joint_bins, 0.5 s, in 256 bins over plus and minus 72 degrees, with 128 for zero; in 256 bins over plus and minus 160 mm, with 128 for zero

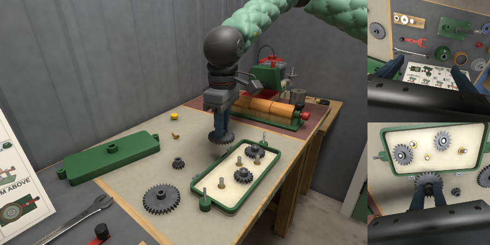R joints 118 12 -102 115 -67 73 -94, 531 169 94, 0 0 -100, -19 98 0, 20. L joints 16 109 3 106 113 -103 16, 538 659 275, 0 0 -100, 0 100 0, 110. Torso joints 454. Camera 247 567 366, 66 -61 -45, -70 -71 -7

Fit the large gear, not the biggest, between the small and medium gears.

128 126 127 137 125 123 138 0 128 128 128 128 128 128 128 255 129
